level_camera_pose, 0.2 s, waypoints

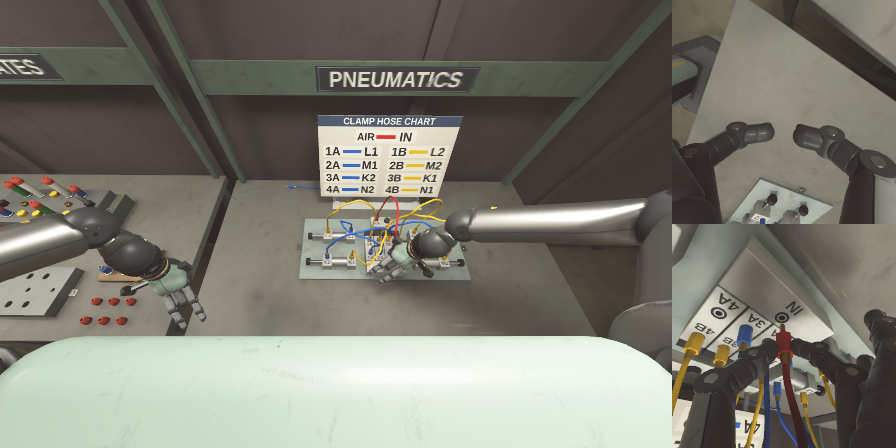R 186 715 313, -27 94 21, -64 -1 -77, 8, tips 0 -13 144, 23 77 145, 0 12 145, -23 78 145. L -420 648 193, -1 100 -1, -43 1 90, 15, tips 0 17 129, 23 -102 129, 0 -16 131, -23 -101 130. Base. Head 0 57. Camera 819, 0 84 54, 100 0 0
R547679328473594521436499423008t500500500i500500500m500500500r500500500 L395662298499600499457501590015t500500500i500500500m500500500r500500500 B500500500 E500500

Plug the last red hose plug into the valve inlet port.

R547681329473594518436496423000t500528484i500501500m500459472 L395662298499600499457501590016i500501500m500499500r500499499
